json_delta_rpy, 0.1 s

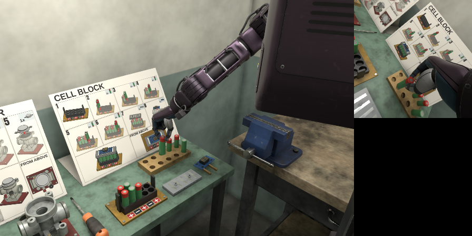R 425 -302 939, 0 0 -100, 100 -3 0, 6, tips 12 25 104, 13 52 106, 5 37 56, -8 35 50, -18 34 45. Camera 79 393 1415, 35 -81 -47, -92 -40 2

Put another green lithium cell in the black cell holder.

{"arm": {"position": {"x": 4.3, "y": 23.3, "z": -2.3}, "rotation": {"roll": -0.2, "pitch": -0.2, "yaw": 3.9}, "grip": 0.00}}
